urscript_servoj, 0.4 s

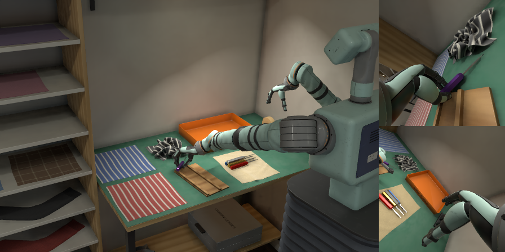R joints 48 32 -19 117 84 -141 97, 504 -167 281, 0 0 -100, 100 0 0, 81, tips 13 -10 103, 18 89 104, 3 90 105. L joints 69 7 -84 15 42 -67 113, 672 219 26, 15 30 -94, -76 -58 -31, 14, tips 13 -25 104, 18 -52 105, 3 -52 105. Torso joints 279. Base. Camera -649 1158 1013, 72 -53 -44, -59 -81 2
servoj([0.8387, 0.5544, -0.3243, 2.0363, 1.4663, -2.4659, 1.6892]) # right
rq_move(0) # right
set_thumb([0.013, -0.010, 0.103]) # right
set_index([0.018, 0.089, 0.104]) # right
set_middle([0.003, 0.090, 0.105]) # right
servoj([1.2119, 0.1137, -1.4680, 0.2625, 0.7357, -1.1608, 1.9681]) # left
rq_move(209) # left
set_thumb([0.013, -0.025, 0.104]) # left
set_index([0.018, -0.052, 0.105]) # left
set_middle([0.003, -0.052, 0.105]) # left
set_torso([0.279])
set_base([0.000, 0.000, 0.0000])

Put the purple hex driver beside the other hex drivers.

servoj([0.8382, 0.5548, -0.3234, 2.0363, 1.4661, -2.4651, 1.6879]) # right
rq_move(255) # left
set_thumb([0.015, -0.043, 0.098]) # left
set_index([0.017, -0.039, 0.100]) # left
set_middle([0.003, -0.046, 0.102]) # left
